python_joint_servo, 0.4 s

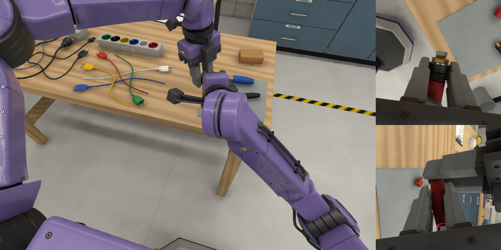R joints 45 3 127 116 -36 110 -85, 519 80 205, 83 29 -47, 43 19 88, 20. L joints 125 26 58 84 101 90 70, 551 104 187, 0 -12 -99, 79 -61 8, 27. Torso joints 674. Camera 120 21 577, 56 16 -81, 28 -96 0
right.servo_j([0.793, 0.059, 2.211, 2.027, -0.620, 1.928, -1.491])
right.gripper.move(0.020)
left.servo_j([2.184, 0.456, 1.019, 1.459, 1.764, 1.579, 1.223])
left.gripper.move(0.027)
torso.move(0.674)

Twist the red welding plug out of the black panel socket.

right.servo_j([0.787, 0.417, 2.018, 2.141, -0.522, 1.173, -1.757])
right.gripper.move(0.000)
left.servo_j([2.186, 0.456, 1.019, 1.461, 1.765, 1.582, 1.222])
left.gripper.move(0.000)
